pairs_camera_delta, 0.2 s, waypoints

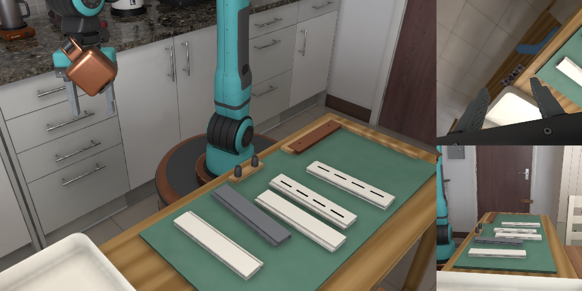R -258 -77 829, 1 90 44, 100 -3 4, 60. Camera 1377, -1 -84 -55

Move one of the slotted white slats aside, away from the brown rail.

position x=+64 y=+18 z=+8 rotation rx=-5.5 ry=-3.8 rz=-3.2 grip=+1
